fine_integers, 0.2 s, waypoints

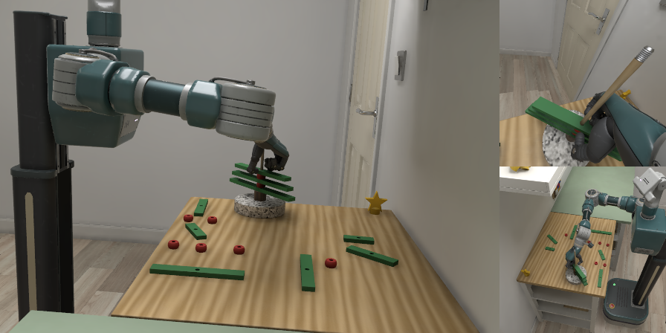R 418 195 106, -19 19 -96, 72 70 0, 22, tips 16 21 107, 17 72 108, 7 44 73, -10 40 64, -21 39 58. Base. Camera 450 -1143 409, -5 98 -21, 100 6 5
41831,19497,10633,-11250,-26603,-1512,2168,1640,2145,10651,1654,7248,10779,651,4377,7313,-994,4003,6392,-2136,3919,5805,0,0,0

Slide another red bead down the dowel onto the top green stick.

42573,17293,12106,-10803,-26816,-1349,2156,1614,2151,10652,1670,7215,10704,652,4399,7359,-994,3978,6524,-2142,3895,5944,-9,-13,0
